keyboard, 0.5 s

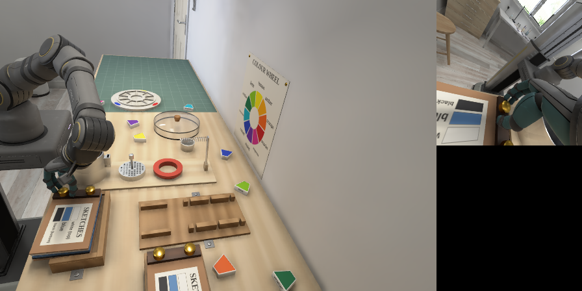R -315 476 462, 0 100 0, -94 0 35, 32, tips 11 18 104, 20 63 105, 5 63 105. Base. Camera 1350, 7 54 84, 99 -13 0

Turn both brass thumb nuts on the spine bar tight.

> a3 r1 w3 q50 x1 index 0 -1 0
